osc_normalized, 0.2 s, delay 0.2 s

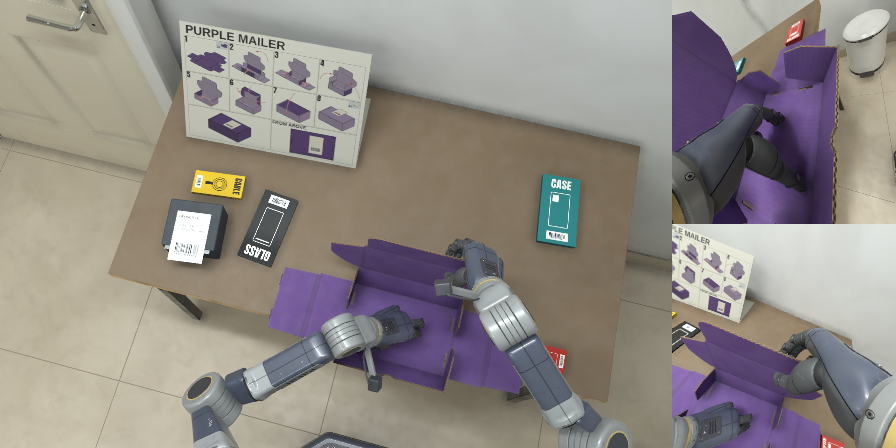R 571 -65 1061, 1 34 -94, 100 -1 1, 24, tips 15 36 125, 23 77 125, 6 73 126, -10 40 66, -21 39 60. L 462 1 798, 0 1 -100, -57 82 1, 96, tips 15 10 124, 23 -106 124, 7 -105 125, -10 -40 66, -22 -39 60. Base. Camera 212 52 2279, 30 9 -95, 26 -97 -1

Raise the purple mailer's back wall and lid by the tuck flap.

[-0.011, 0.001, -0.003, 0.000, 0.000, 0.000, 0.66, 0.000, 0.012, 0.000, 0.000, 0.000, 0.000, 0.000, 0.000, 0.000, 0.000, 0.000, 0.000, 0.000, 0.000, 0.000, 0.000, 0.000, 0.000, 0.000, 0.000, 0.000, -1.00, 0.000, 0.000, 0.000, 0.000, 0.000, 0.000, -0.006, -0.008, 0.000, 0.000, 0.000, 0.000, 0.000, 0.000, 0.000, 0.000, 0.000, 0.000]
